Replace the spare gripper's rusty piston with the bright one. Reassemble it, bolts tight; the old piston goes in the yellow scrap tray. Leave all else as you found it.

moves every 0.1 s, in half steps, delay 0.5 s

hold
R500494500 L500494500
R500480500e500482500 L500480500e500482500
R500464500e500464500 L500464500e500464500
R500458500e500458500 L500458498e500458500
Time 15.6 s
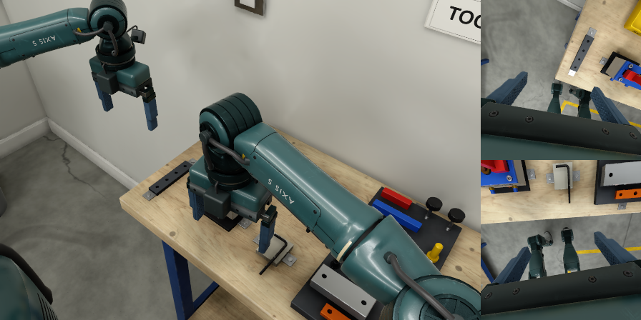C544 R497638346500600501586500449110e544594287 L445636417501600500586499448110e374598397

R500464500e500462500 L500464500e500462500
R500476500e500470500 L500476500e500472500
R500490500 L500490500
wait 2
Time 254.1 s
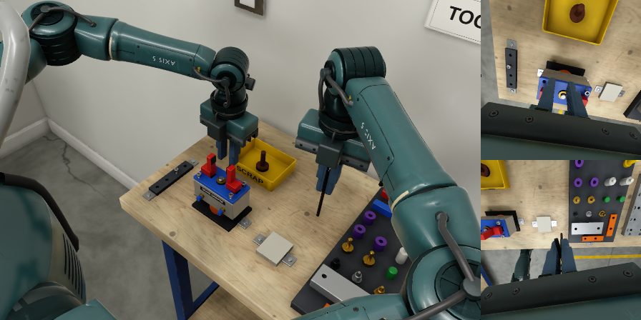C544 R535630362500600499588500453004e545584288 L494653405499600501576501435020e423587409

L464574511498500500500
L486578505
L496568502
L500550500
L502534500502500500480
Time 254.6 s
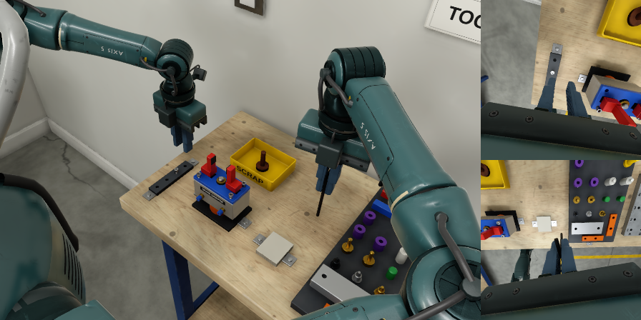C544 R535630362500600499588500453004e545584288 L469659419500600501576501435020e398587419

L502516500
L500504500500500500500
L500500500
hold
hold
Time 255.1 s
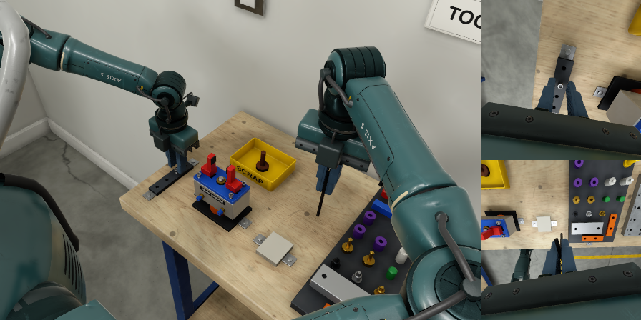C544 R535630362500600499588500453004e545584288 L466676420500600500576500435020e395596420

L500490500
L500476500
L500456500e496470498
L502438498e494466498
L512420494e500466496
L527416487e518460491
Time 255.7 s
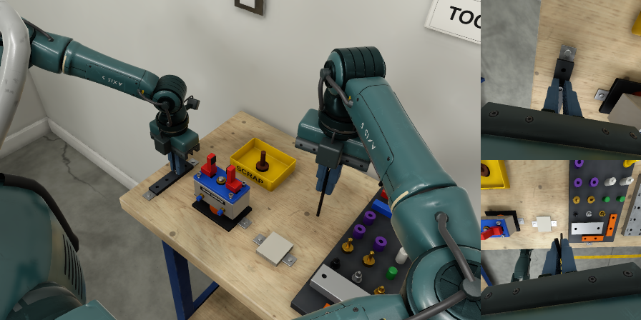C544 R535630362500600499588500453004e545584288 L466678420500600501576500435009e396597420

L555434474
L579458463
L582478455
L570492453
L545502462
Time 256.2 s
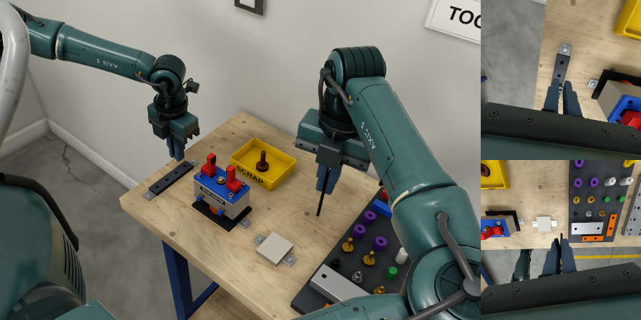C544 R535630362500600499588500453004e545584288 L467664419500600501576500435009e395590420

L521510475
L506508488
hold
hold
L500506500
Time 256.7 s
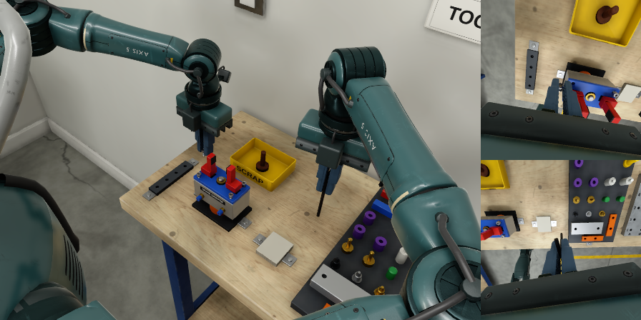C544 R535630362500600499588500453004e545584288 L486653409499600500576501435009e412586414

L502510498
L502510498
L500510500
L500510502500500498500
L500510500
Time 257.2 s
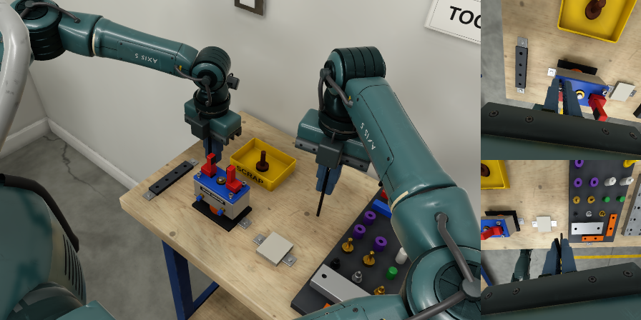C544 R535630362500600499588500453004e545584288 L489654405500600500576500435009e415586413

L500512500
L500510500498500500500
hold
hold
hold
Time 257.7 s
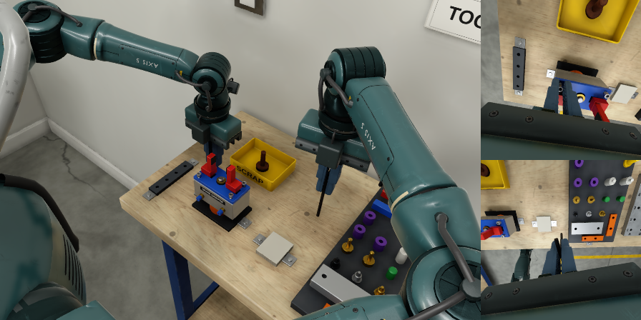C544 R535630362500600499588500453004e545584288 L489657405500600500576500435009e415588413

L502500498500500500511
hold
hold
hold
L498494502
L496482504
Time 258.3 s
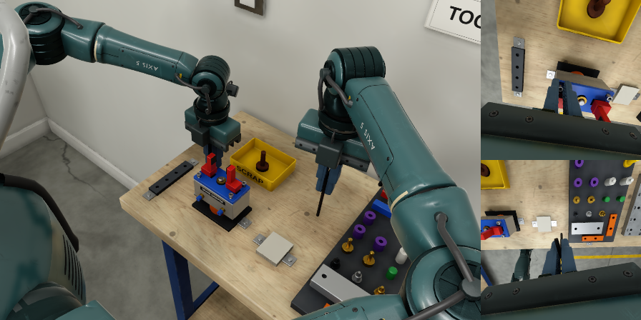C544 R535630362500600499588500453004e545584288 L489659405500600500576499435009e415589414

L485466515
L467456535
R494500506 L450448548496500496505e437474518
R485500517500498500500 L440444548490500492500e419480521
R469502535500496500500 L436444546484500489500e409488519
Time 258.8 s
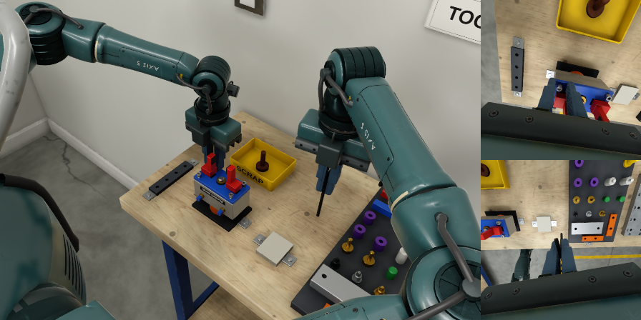C544 R535630362500600499588500453004e545584288 L489658405500600500576500435020e415589414

R452504556500494500500 L432444546480500487500
R439504572502494500500 L432444546481500485500
R431504581502492500500 L432444544483500485500
R433506578500492500500 L432442542483502485500
R437512568500492500500 L434442544481502485500
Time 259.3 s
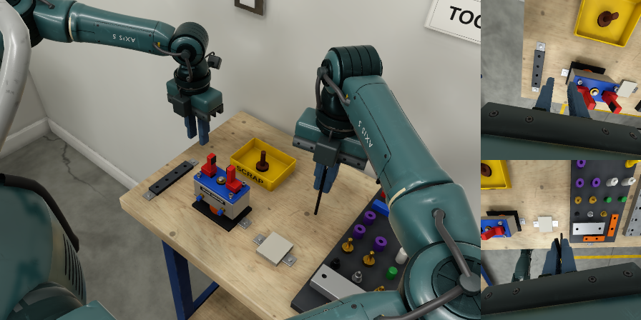C544 R534630364500600499589500453004e544584290 L479646414504600497576495435025e402583417

R444520552502494500500 L436446542482500487500
R451528536502494500500 L438450540484500489500
R461528525e479502527 L451458532486500489500
R471524517500498500500e485502517 L467472521490500494500
R482516509500498500500 L484484511496500498500
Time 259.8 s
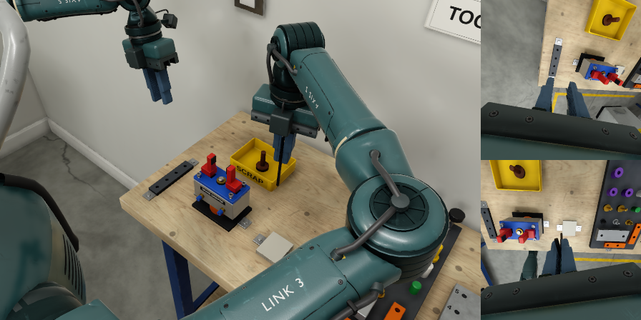C544 R517631383499600499591500460004e536584310 L460630427518596479573473438025e377584419

L496494504
L500498500500500500500
hold
hold
R498508500500472500500
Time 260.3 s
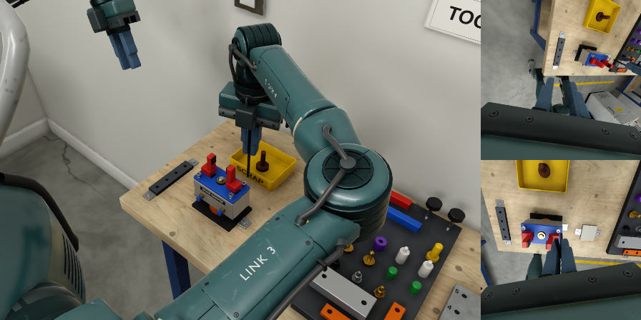C544 R504638392499600499593500464004e528586321 L445618436528590466569457442025e366585418

R496514502500442500500
R496516502500434500500
R496516502500438500500
R498516500500462500500
R500514500
